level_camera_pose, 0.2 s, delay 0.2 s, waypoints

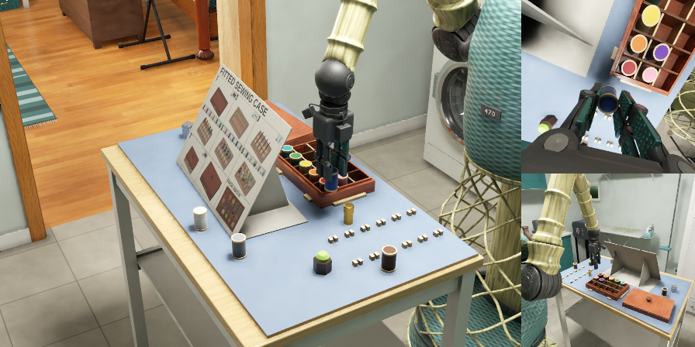R 145 894 1513, -1 100 -1, 86 1 52, 30. Base. Camera 1032, -1 51 86, 100 3 0
R536723628499600499586501552030 B500500500

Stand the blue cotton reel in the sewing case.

R534724665500600500585500553027
